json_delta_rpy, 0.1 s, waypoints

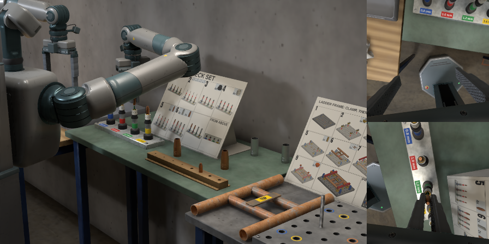R 570 -85 162, 0 0 -100, 81 -58 0, 12. L 384 120 241, 0 0 -100, 0 -100 0, 128. Base. Camera -1234 -1517 757, 80 53 -29, 55 -83 -1

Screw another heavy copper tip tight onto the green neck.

{"right": {"position": {"x": 0.2, "y": -0.4, "z": -14.2}, "rotation": {"roll": -0.1, "pitch": 0.2, "yaw": -0.2}, "grip": 0.06}, "left": {"position": {"x": 0.3, "y": -0.1, "z": 0.1}}, "base": {"forward": -0.7, "left": 0.0, "turn_left": 0.0}}
